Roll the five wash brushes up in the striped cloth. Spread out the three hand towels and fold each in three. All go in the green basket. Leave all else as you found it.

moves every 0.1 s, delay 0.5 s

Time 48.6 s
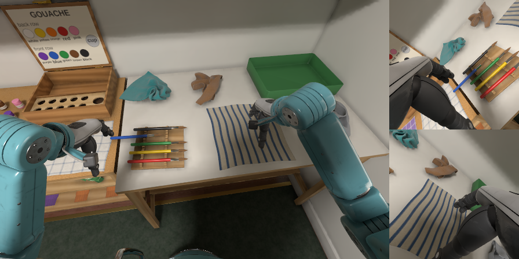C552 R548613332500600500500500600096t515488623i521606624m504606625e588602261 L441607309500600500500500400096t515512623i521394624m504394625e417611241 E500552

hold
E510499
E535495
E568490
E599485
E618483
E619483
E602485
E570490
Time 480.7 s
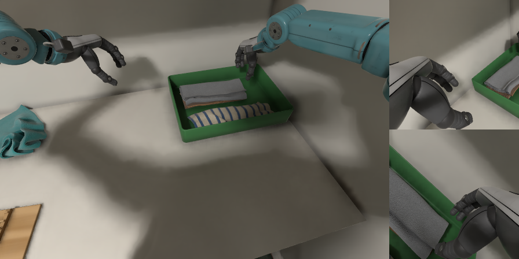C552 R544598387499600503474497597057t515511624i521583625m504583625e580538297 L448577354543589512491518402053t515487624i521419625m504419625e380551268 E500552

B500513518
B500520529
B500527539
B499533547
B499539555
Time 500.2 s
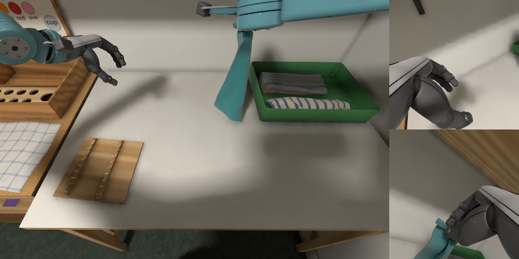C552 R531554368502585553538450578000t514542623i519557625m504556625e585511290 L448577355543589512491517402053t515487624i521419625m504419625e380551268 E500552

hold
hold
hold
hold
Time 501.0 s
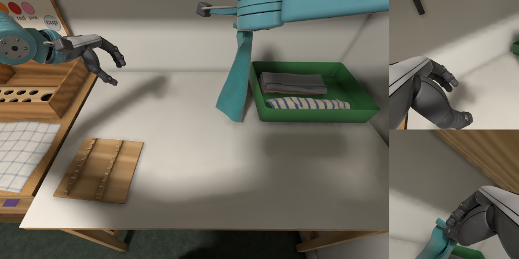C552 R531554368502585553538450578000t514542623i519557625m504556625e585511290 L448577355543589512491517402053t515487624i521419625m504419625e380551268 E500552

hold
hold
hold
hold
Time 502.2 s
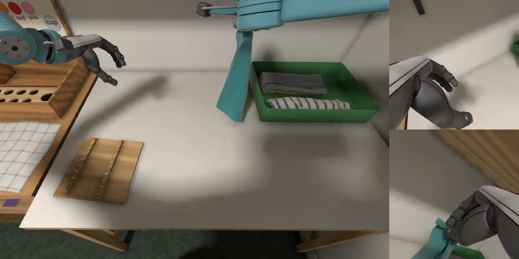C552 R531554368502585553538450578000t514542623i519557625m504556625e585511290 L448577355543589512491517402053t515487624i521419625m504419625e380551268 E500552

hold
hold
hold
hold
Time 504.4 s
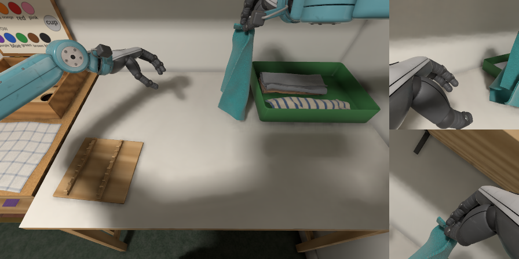C552 R532552366479585548489450586000t515542623i519557626m504556625e604513280 L475587362572570494483509402053t515487624i521419625m504419625e396564281 E500552

R501499498500488499500 L521507506496502492500
R501498498500489499500 L519508505497502493500
Ri501482492 L511505503498501496500
R500499500500498500500
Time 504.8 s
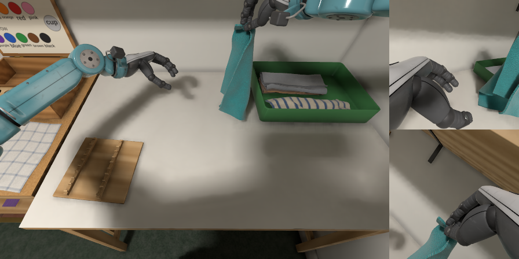C552 R533552365473586543473450582000t515542623i519557626m504556624e608513277 L484590364578561487480505402051t515487624i521420625m504420625e404568285 E500552

Rt502521490
hold
L500500500
hold
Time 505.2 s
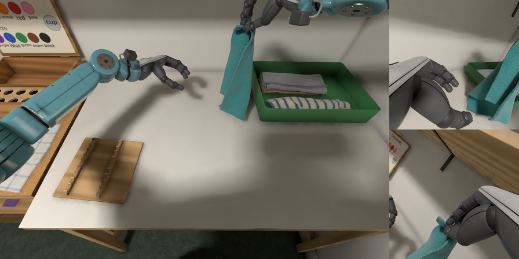C552 R533551364467586538459450576000t515542623i519557626m504555624e606507275 L492593367584551481477502403051t515486624i521420625m504420625e414573287 E500552

hold
hold
hold
L499499500
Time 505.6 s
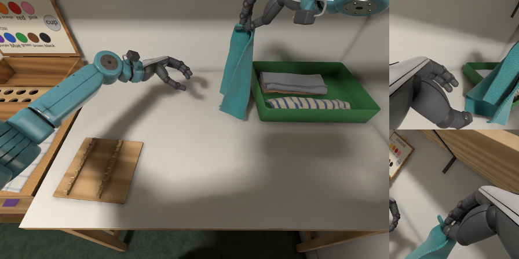C552 R533551364466586538457450575000t517542623i523556625m504556625e606505275 L493594367584550481477502403051t515486624i521420625m504420625e415573288 E500552

hold
hold
hold
hold
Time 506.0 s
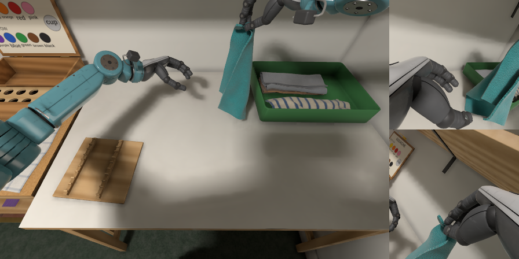C552 R533551364466586538457450575000t517542623i523556625m504556625e606505275 L493594367584550481477502403051t515486624i521420625m504420625e415573288 E500552

hold
hold
hold
hold
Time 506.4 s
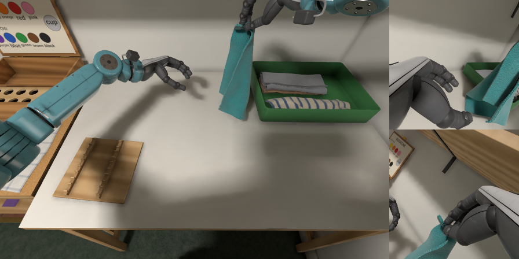C552 R533551364466586538457450575000t517542623i523556625m504556625e606505275 L493593367584550481477502403051t515486624i521420625m504420625e415573288 E500552

hold
hold
hold
hold
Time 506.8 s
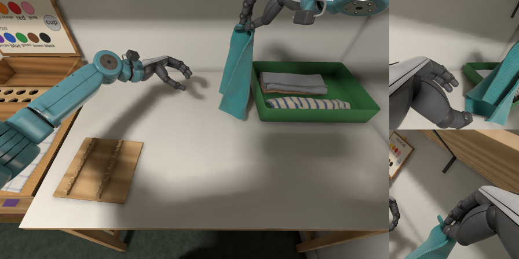C552 R533551364466586538457450575000t517542623i523556625m504556625e606505275 L493593367584550481477502403051t515486624i521420625m504420625e415573288 E500552

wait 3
L513501502t500498500i500502500m500502500e508497505
L526502504t500497500m500501500e518496508
R501500500 L532502505t501488499i500507500m500504500e523497509
L530503504500500500500t500496500i500504500m500505500e523499508
L526503503t500497500i500504500m500505500e521499506
L524503502t500499500i500502500m500501500e520499505
L522504501t500489498i500507499m500503499e518499504
L520505501t499498500i500503500m500504500
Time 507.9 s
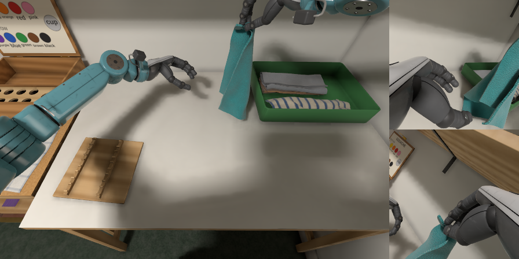C552 R533551364466586538457450575000t517542623i523556625m504556625e606505275 L499594368584550481477502403049t515485624i521421625m504421625e419572289 E500552

L517505501t500495499i500504499
L515505500t500503501i500499501m500501501
L514505499t500497500i500502500m500501500
L513506498t500503501i500499501
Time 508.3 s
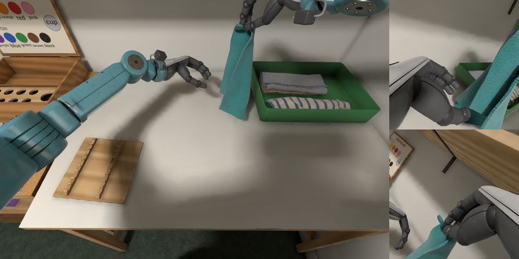C552 R533551364466586538457450575000t517542623i523556625m504556625e606505275 L510595369584550480477502403038t516479624i521426625m504426625e428572292 E500552

L512507497
L510507497
L509507496
L506507496
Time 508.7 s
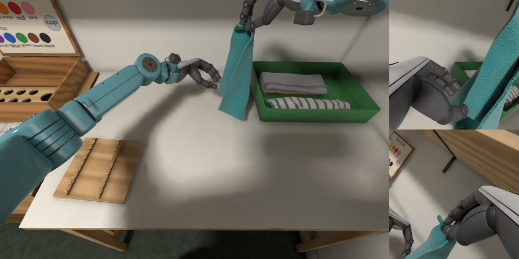C552 R533551364466586538457450575000t517542623i523556625m504556625e606505275 L517597369584550481477502403028t515474623i521431624m504429625e435572293 E500552

L503505498
hold
hold
hold
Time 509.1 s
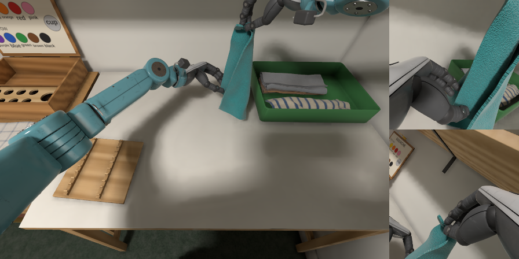C552 R533551364466586538457450575000t517542623i523556625m504556625e606505275 L523600368584550481477502403031t515476624i521430626m504430625e438573293 E500552

Lt500498500i500502500
Lt500493499i500505499m500502500
Lt500499500i500501500m500501500
Lt500493499i500505499m500503500
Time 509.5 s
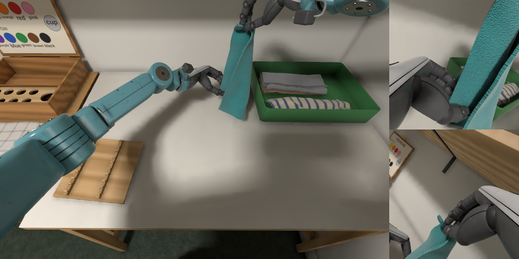C552 R533551364466586538457450575000t517542623i523556625m504556625e606505275 L525602367584550481477502403031t515476624i521430626m504430625e440574292 E500552

L501500500t500500501i500501500m500502500
Lt500496499i500503499
Lt501490498i500507499m500504499
Lt499500500i500499500m501500500
Lt500495499i500502500m500502499
Lt499505501i500497501m500501500
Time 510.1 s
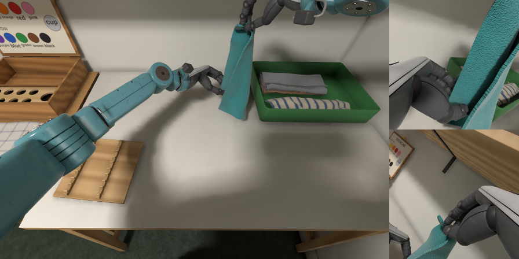C552 R533551364466586538457450575000t517542623i523556625m504556625e606505275 L525602367584550481477502403025t515472624i521433625m504431625e440574292 E500552

Li500497501m500499501
Lt500495499i500503499m500502500
Lt502484495i499510497m500505498
Lt502479493i499513496m500507498
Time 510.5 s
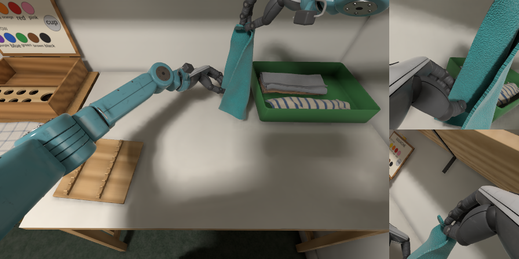C552 R533551364466586538457450575000t517542623i523556625m504556625e606505275 L525602367584550481477502403014t516465623i521439624m504435625e440574292 E500552

Lt500507502i500497502m500500501
Lt500504501i500498501m500498501
Lt500497499i500503499m500501500
hold
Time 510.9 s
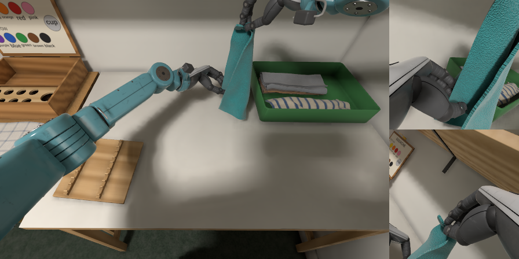C552 R533551364466586538457450575000t517542623i523556625m504556625e606505275 L525602367584550481477502403017t515468624i521436625m504435625e440574292 E500552

Lt501489497i500507498m500504499
Lt501490497i500507498
Lt501484493i500511496m500504498
Lt501483493i500512496m500504499
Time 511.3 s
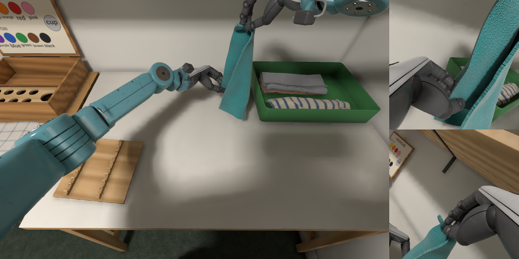C552 R533551364466586538457450575000t517542623i523556625m504556625e606505275 L525602367584550481477502403009t516463623i521439625m504438625e440574292 E500552

Lt502482492i499513495m500504498
L501500500m500504499
Lt501481492i499514495
hold
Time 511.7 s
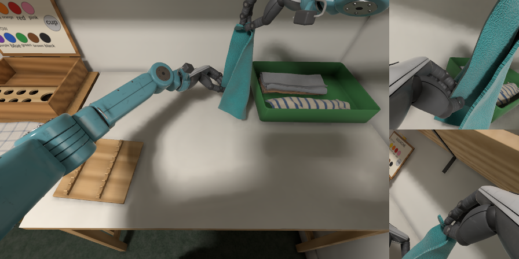C552 R533551364466586538457450575000t517542623i523556625m504556625e606505275 L525602367584550481477502403003t516459622i521442624m504441624e440574292 E500552

Li499515495m500503499
Lt502480491m500504498
Li499516494
Lm501504499
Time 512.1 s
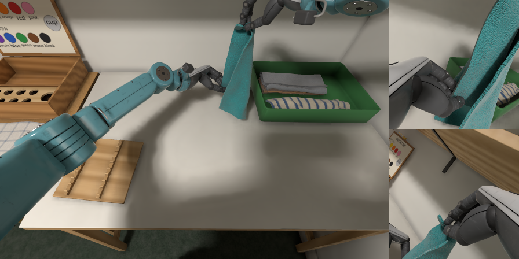C552 R533551364466586538457450575000t517542623i523556625m504556625e606505275 L525602367584550481477502403001t516459622i521442624m504444623e440574292 E500552

Lt502479491
hold
Lm500504498
Li499517493
Lt502479490
R500500500500501500500 L498497501501500501500
R500500501500502500500 L493493501503499503500
R500500502500503500500 L490490500504498504500
R500500502500503500500 L488490498505498505500
R500500501500503500500 L488489498505498505500
R500501501500504500500 L488488499504498505500e479486503
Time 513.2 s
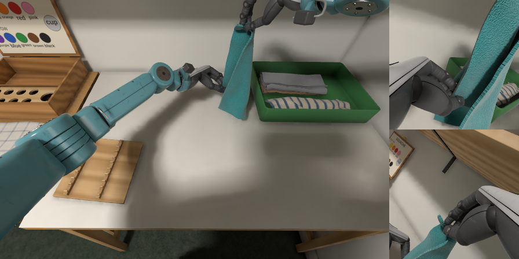C552 R533551364466586538457450575000t517542623i523556625m504556625e606505275 L525602367584550481477502403000t516459623i521442625m504446623e440574292 E500552

R500500502501504500500 L487488500504498505500
R501500503501504500500 L486486500505498505500
R501500502500504500500 L486485499505498506500
R501500501500505500500 L485485499506497508500
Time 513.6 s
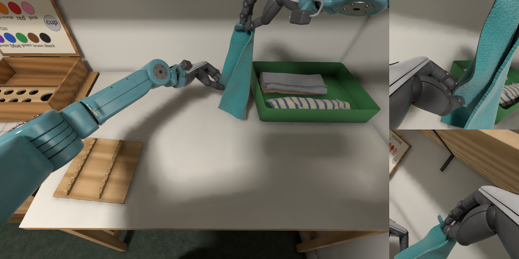C552 R533551365468586539460450577000t517542623i523556625m504556625e607508275 L522599367582556486479506402000t516459623i521442625m504446623e433571293 E500552

R501501502500506500500 L483484499506495509500
R501502502500507500500 L481483500506495509500
R501502502500507500500 L480482500506495509500
R501501502500506500500 L479481500507495509500
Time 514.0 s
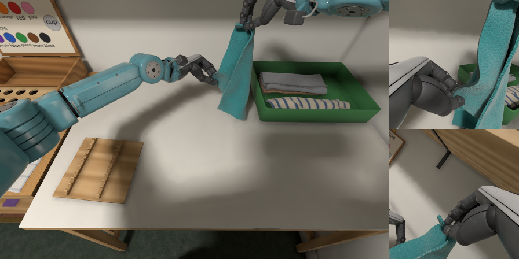C552 R533551365470586541465450579000t516542623i523556625m504556625e607510276 L516593367578562493482511402000t516458623i521442625m504446623e425566294 E500552

R501501502500506499500 L480480500507495509500
R501501502500507499500 L481480501507495510500e488485498
R501502502500507500500 L484481501507495510500e491484499
R501502502500506500500 L487481501507495509500
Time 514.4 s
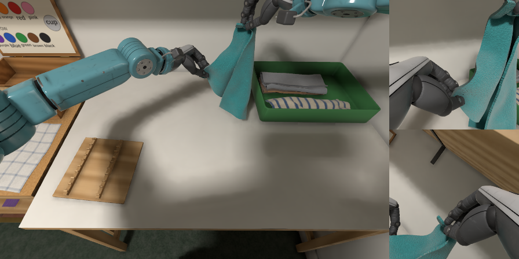C552 R534552366473586544472450582000t516542623i523556625m504556625e607512277 L508587368570572503486518403000t516458623i521442625m504446623e417560294 E500552

R501501502500506500500 L490482500506495509500
R501501502500506500500 L491481500505495509500
R501501502500505500500 L492481500505494510500
R501501502500505500500 L494482500506494510500
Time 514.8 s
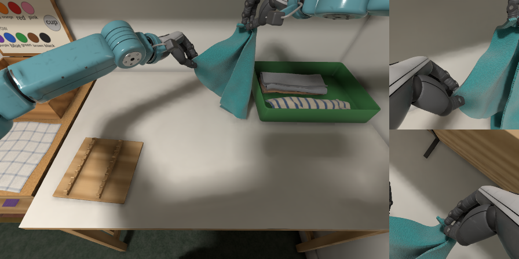C552 R534552367478586546479450584000t516542623i523556625m504556625e606513279 L499579368558580516491526404000t516458623i521441625m504446623e411555292 E500552

R501501502500505500500 L495482500506494509500
R501502502500504500500 L495482500505494509500
R501501502500505500500 L496482501505494509500
R501501502500505500500 L497482501505494510500
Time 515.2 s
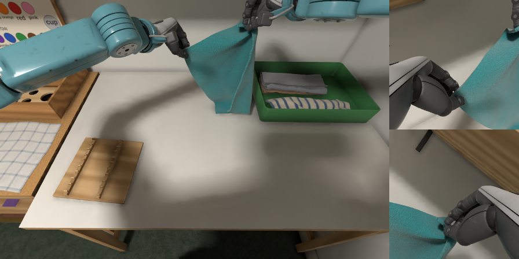C552 R535553368482586548487450586000t516542623i523556625m504556625e605513280 L494571369546585528494534406000t516458623i521441625m504446623e409550293 E500552

R500501501501505500500 L498482500505494510500
R500501501501504500500 L499481500506494509500e511483504
R500501501500503499500 L500486500505495507500
L500493500
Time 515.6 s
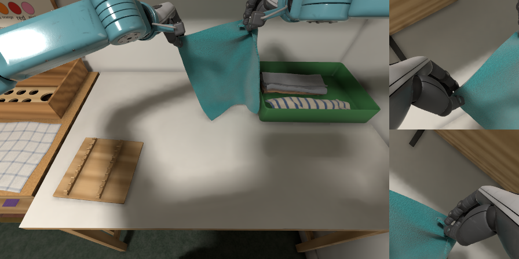C552 R535553369485586548493450586000t516542623i523556625m504556625e603514281 L490563370531587539497541409000t516458623i521441625m504446623e411545294 E500552

R500500500500501500500
hold
L500500500
hold
